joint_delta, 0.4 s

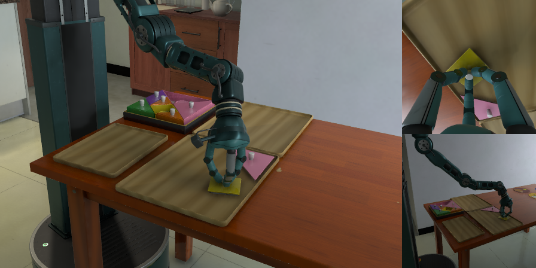R joints 2 41 44 -29 -55 -132, 643 -67 31, 0 0 -100, -76 65 0, 10, tips 0 -12 152, 12 7 153, -12 7 152. Torso joints 669. Base. Camera 1177 -769 530, -61 69 -40, 74 67 4

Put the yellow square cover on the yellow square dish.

R499486601524423455490t500513493i483490489m513492492 B500500500
